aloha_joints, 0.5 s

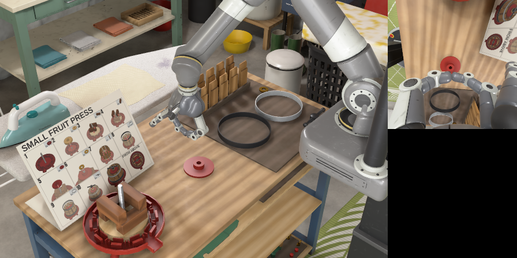R joints -15 36 13 110 -26 40 20, 532 226 196, 4 0 -100, 99 14 4, 0, tips 0 -13 158, 30 119 162, 0 7 161, -30 119 161. Torso joints 930. Base. Camera -435 1197 1266, 55 -57 -61, -72 -69 0
[-0.263, 0.630, 0.233, 1.912, -0.451, 0.695, 0.354, 0.00, 0.000, -0.013, 0.158, 0.030, 0.119, 0.162, 0.000, 0.007, 0.161, -0.030, 0.119, 0.161, 0.930, 0.000, 0.000, 0.000]

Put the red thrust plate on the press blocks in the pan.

[-0.220, 0.761, 0.138, 1.940, -0.393, 0.489, 0.495, 0.23, 0.000, -0.033, 0.160, 0.030, 0.124, 0.158, 0.000, 0.032, 0.161, -0.030, 0.124, 0.158, 0.930, 0.000, 0.000, 0.000]
